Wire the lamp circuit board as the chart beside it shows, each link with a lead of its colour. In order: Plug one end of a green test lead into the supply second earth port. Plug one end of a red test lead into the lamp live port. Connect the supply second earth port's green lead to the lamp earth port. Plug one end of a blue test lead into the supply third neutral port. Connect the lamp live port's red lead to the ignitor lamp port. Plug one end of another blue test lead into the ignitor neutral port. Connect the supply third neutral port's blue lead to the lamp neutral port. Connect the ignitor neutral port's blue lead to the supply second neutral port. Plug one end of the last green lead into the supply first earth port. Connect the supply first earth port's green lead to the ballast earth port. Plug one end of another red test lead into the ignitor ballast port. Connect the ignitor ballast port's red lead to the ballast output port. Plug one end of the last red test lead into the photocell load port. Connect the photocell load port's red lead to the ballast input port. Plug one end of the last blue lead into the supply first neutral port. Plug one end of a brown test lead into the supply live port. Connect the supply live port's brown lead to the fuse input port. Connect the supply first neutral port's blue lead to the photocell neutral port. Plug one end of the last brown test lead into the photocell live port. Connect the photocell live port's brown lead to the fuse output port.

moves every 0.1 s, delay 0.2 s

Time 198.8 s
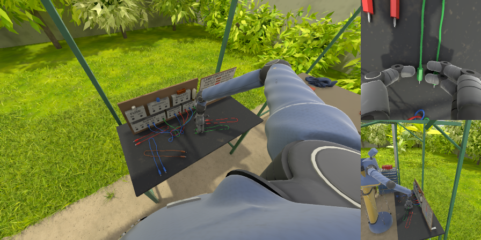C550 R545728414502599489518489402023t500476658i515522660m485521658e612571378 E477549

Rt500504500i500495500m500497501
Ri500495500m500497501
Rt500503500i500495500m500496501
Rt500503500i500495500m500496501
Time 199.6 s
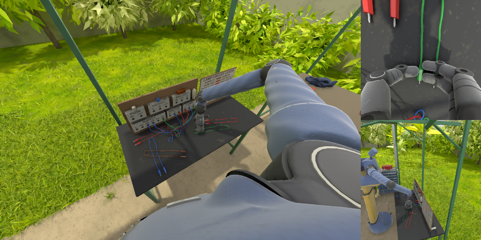C550 R545728414502599490518489402004t500485658i515511660m485513660e612571378 E477549

R500498499t500502498
R500494499502500500500t500504498i500497498m500497498
R500488498504500501500t500504498i500496498
R500478497507502502500
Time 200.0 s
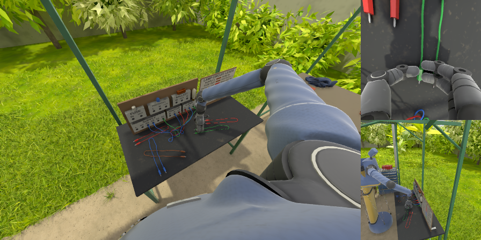C550 R545728414502599490518490402003t500485659i515510660m485512660e613571378 E477549

R499471497508504502500t500505498m500495498
R497468497505507501500
R492468498502510500500t500506497i500495497e507489497
R480472496500514500500e496491503
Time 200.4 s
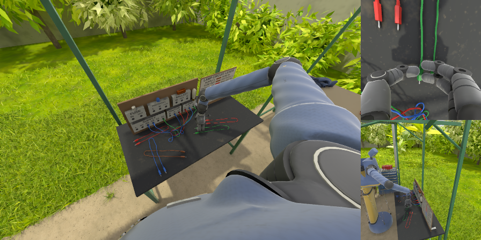C550 R545719413500600499514499401003t500486659i515510660m485512660e622566374 E477549

R466474493500518501500t500506496i500494497m500494497e486495508
R452476489499521501500e476498513
R443477488499523501500t500507495i500493496m500493496e469499516
R440479487500524501500
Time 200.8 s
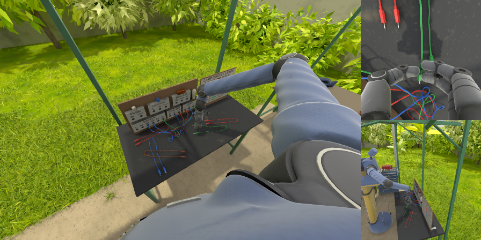C550 R535708412499600501492500400003t500486659i515510661m485512661e617563376 E477549

R440479486500525500500
R439481486500525501500t500509495i500492496m500492496
R438485486500525501500e455504516
R437490486500525501500
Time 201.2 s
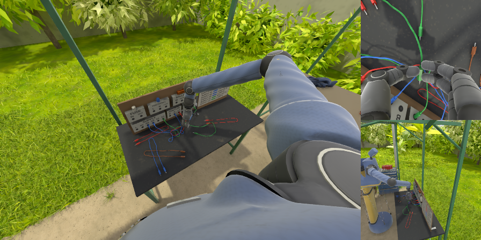C550 R510699407498600501458500409003t500486659i515510660m485512660e602564383 E477549

R436492487500524501500t500510494i500491495m500491495
R440497487500523501500
R446500491501521501500e453513508
R454505496501518501500t500511493i500490494m500490494e456511506
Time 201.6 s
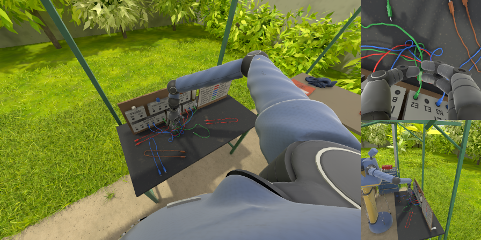C550 R484696403497600502429500430002t500486659i515509661m485512661e582568389 E477549

R461508504501513501500
R472513512500507500500t500512493m500489494
R481517517500503500500
R488517518t500513492i500489493m500488493
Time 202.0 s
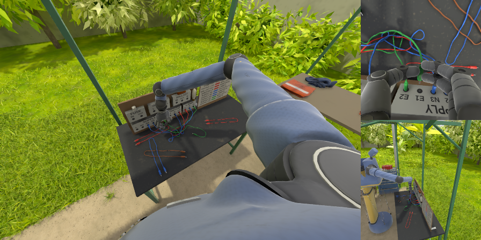C550 R467699403497600504415500448002t500486659i515509661m485512661e566572391 E477549

R491514515
R493509510
R496505504t500514491i500488492m500487492
hold
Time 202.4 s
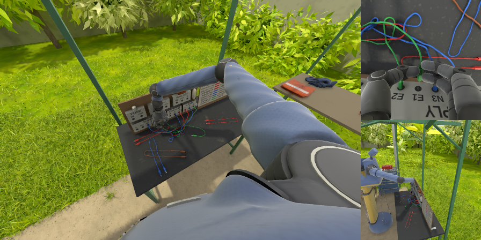C550 R462706410498600503414500449002t500486659i515509661m485512661e560576391 E477549

Rt500515490i500487492m500486492
R500499499
R499499499501500500500
Rt500516489i500486491m500485491
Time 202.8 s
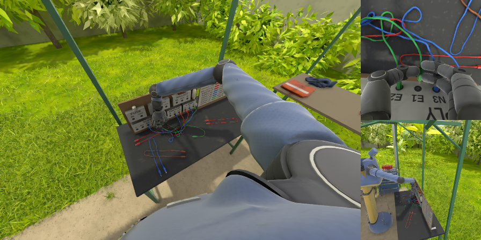C550 R461707411498600504414500449002t500486659i515509661m485512661e559576391 E477549

hold
Rt500517489i500485491m500484491
hold
Rt500519487i500484490
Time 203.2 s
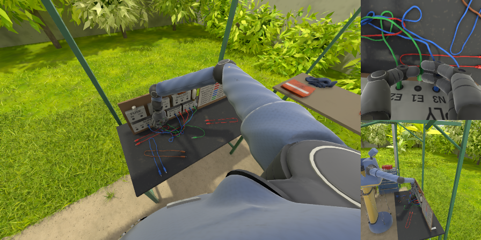C550 R461708411498600504414500449002t500486659i515509661m485512661e559576391 E477549

Ri500484490m500483490
hold
Rt500520486i500483489m500482489
hold
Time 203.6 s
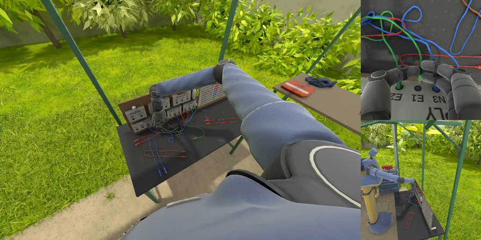C550 R461708412498600504414500449002t500486659i515509661m485512661e559576391 E477549

hold
Rt500521485i500482488
hold
hold
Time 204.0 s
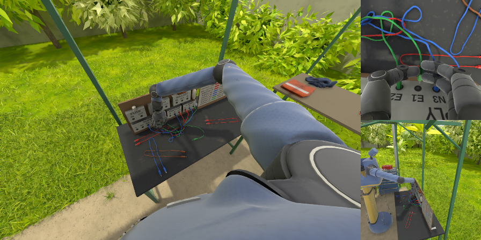C550 R461708412498600504414500449002t500486659i515509661m485512661e559576391 E477549

hold
hold
hold
hold
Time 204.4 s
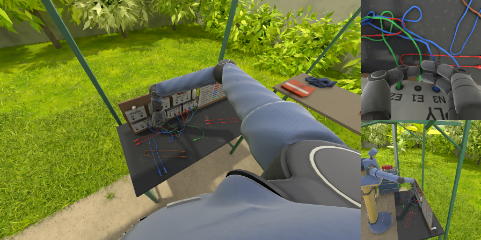C550 R461708412498600504414500449002t500486659i515509661m485512661e559576391 E477549

hold
hold
hold
hold
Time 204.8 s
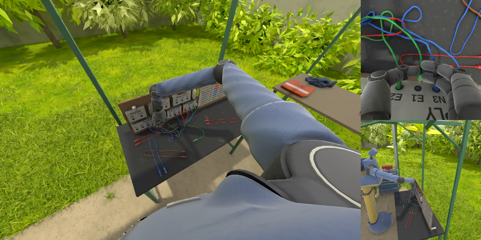C550 R461708412498600504414500449002t500486659i515509661m485512661e559576391 E477549

hold
hold
hold
hold
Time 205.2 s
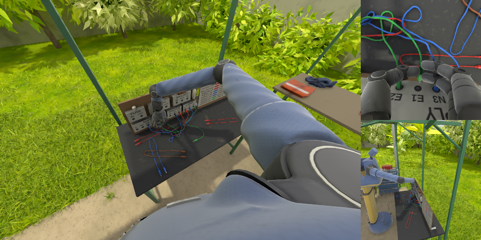C550 R461708412498600504414500449002t500486659i515509661m485512661e559576391 E477549

hold
hold
hold
hold
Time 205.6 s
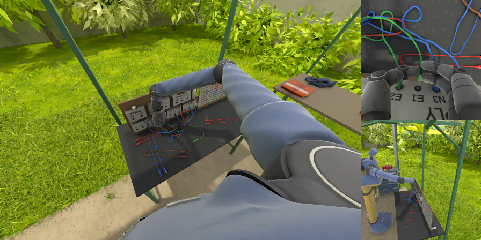C550 R461708412498600504414500449002t500486659i515509661m485512661e559576391 E477549

hold
hold
hold
R499499502500501500500
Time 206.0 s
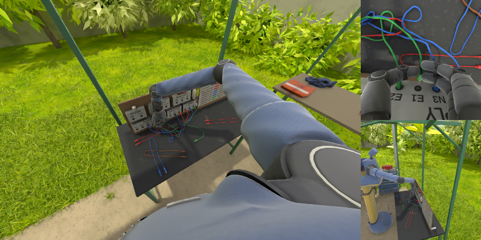C550 R461708412498600504414500449002t500486659i515509661m485512661e559576391 E477549

R498499504
R497499506500501500500
R497498505500501500500
R497498505
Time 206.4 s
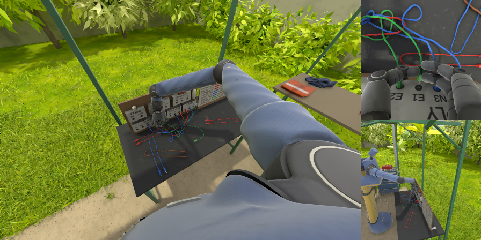C550 R461708413498600504414500450002t500486659i515509661m485512661e558577391 E477549

R497498505
R497498505
R497497504
R497496503
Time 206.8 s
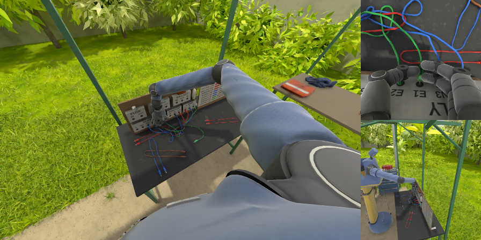C550 R460708416498600504413500450002t500486659i515509661m485512661e557577391 E477549

Rt500522485i500481488m500481488
hold
hold
R497495503
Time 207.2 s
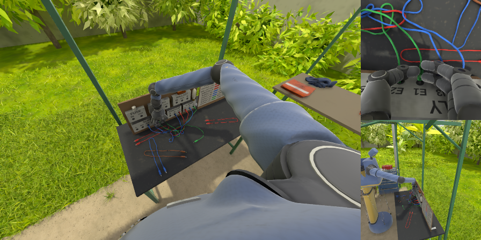C550 R459708416498600503413500450002t500487659i515509661m485512661e556577391 E477549

R495495506
R494495508
R494495508i500480487m500479487e492496501
Re493496501
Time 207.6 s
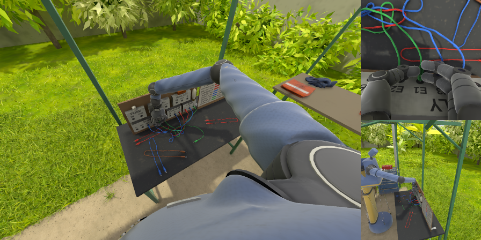C550 R459707418498600503413500450001t500487660i515509661m485512662e555577391 E477549

hold
R498497502
R499497500
R499498499
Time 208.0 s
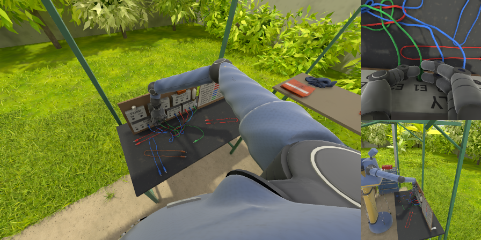C550 R458707419498600504413500450001t500487660i515509661m485512662e554576392 E477549

hold
hold
R500498499t500520485i500483489m500482488
Rt500508493i500495494m500493493
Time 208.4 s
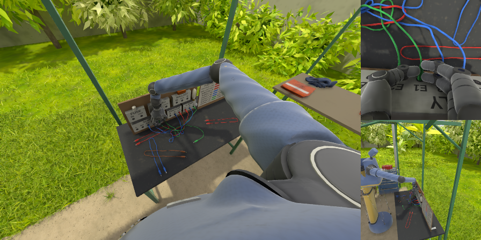C550 R458707418497600504413500450001t500487660i515509661m485512662e555576391 E477549

R500498498t500494497i500508498m500506497
Rt500489499i500513499m500510498
R500498498t500487500i500514500m500511499
Rt500489502i500509501m500508501
Rt500492502i500503501m500503501
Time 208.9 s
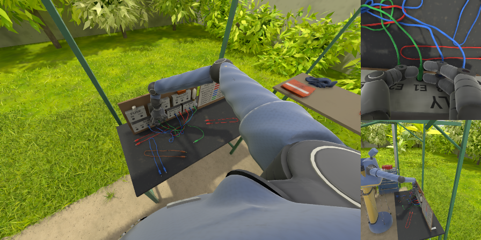C550 R458707418498600504413500450018t500479658i515520660m485520659e555575391 E477549

hold
Ri500499500
Rt500498501
Rt500499501
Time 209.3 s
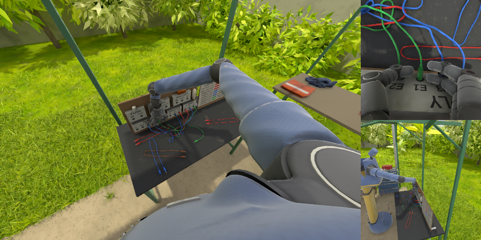C550 R458707418498600504413500450027t500473658i515523660m485523660e555575392 E477549

hold
R501499498t500500502
R502494496
R504487492t500501501
R509481483t500502500
R515478473t500502499
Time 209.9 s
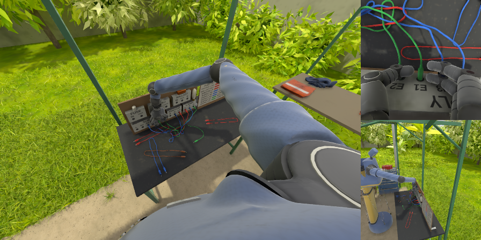C550 R459706417498600504413500450027t500473660i515523660m485523660e557574391 E477549

R522479467500497500500t500502499
R529483465499492500500
R538490469499482499500e538489497
R547496475499472499500e542488495
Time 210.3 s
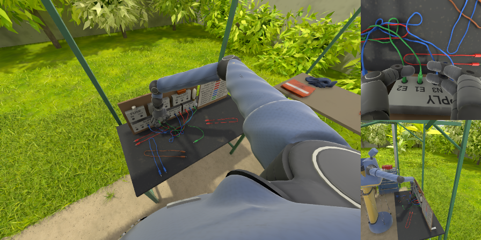C550 R466698407497600505415500448025t500475659i515523660m485523660e569570391 E477549

R552500480499465499500e546487493
R556503481498462498500e549492490
R557505481499460498500e548494488
R557506482499460499500e548493486
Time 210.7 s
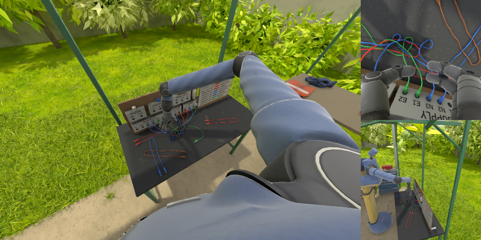C550 R485696397497600503443500418024t500476659i515523660m485523660e588565388 E477549

R555507482499461499500e545494485
R553506483500462498500e544495484
R549506484500465498500e540496484
R544506486500468499500e535496484
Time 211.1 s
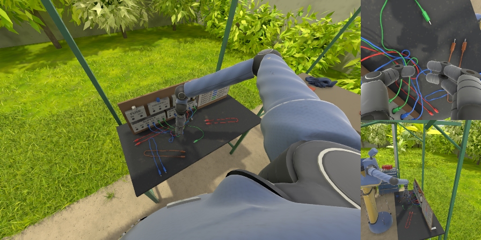C550 R508700389498600500496500400024t500476659i515523660m485523660e606562382 E477549

R537504488500473499500e529495486
R531503489501477499500
R524502491501483499500
R518502493500487499500
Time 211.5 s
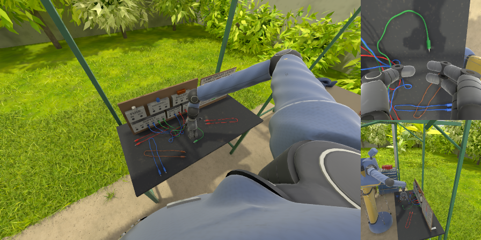C550 R526703384499600500539500408024t500476659i515522660m485523660e619560376 E477549

R511501496500492499500
R506500497500496499500
R502499498500498500500
hold
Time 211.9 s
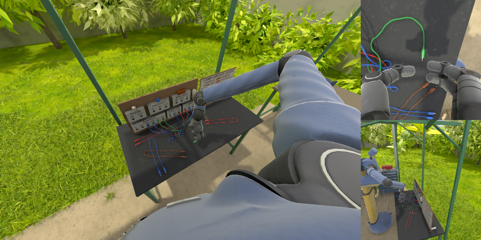C550 R532704382500600500554500416024t500476659i515522660m485523660e623560374 E477549

hold
hold
hold
R502505499500501500500
R505513500
